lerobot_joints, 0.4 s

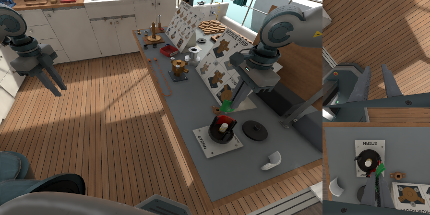R joints 112 33 -104 114 -74 81 -39, 531 -125 203, 0 0 -100, 89 45 1, 6. L joints 65 92 -54 116 96 -99 -55, 407 557 188, 0 -1 -100, 99 17 0, 29. Torso joints 657. Base. Camera 130 24 578, 62 20 -76, 31 -95 0
{"right_j1.pos": 112.0, "right_j2.pos": 32.9, "right_j3.pos": -104.0, "right_j4.pos": 114.0, "right_j5.pos": -74.2, "right_j6.pos": 80.9, "right_j7.pos": -38.9, "right_grip.pos": 4, "left_j1.pos": 65.3, "left_j2.pos": 92.3, "left_j3.pos": -53.5, "left_j4.pos": 116.4, "left_j5.pos": 96.3, "left_j6.pos": -99.5, "left_j7.pos": -55.3, "left_grip.pos": 22, "t1.pos": 656.6, "forward.pos": 0.0, "left.pos": 0.0, "turn_left.pos": 0.0}

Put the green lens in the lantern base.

{"right_j1.pos": 111.7, "right_j2.pos": 39.7, "right_j3.pos": -100.0, "right_j4.pos": 122.7, "right_j5.pos": -73.6, "right_j6.pos": 84.7, "right_j7.pos": -72.6, "right_grip.pos": 0, "left_j1.pos": 65.3, "left_j2.pos": 92.3, "left_j3.pos": -53.5, "left_j4.pos": 116.4, "left_j5.pos": 96.2, "left_j6.pos": -99.5, "left_j7.pos": -55.3, "left_grip.pos": 22, "t1.pos": 656.7, "forward.pos": 0.2, "left.pos": 0.0, "turn_left.pos": 0.0}
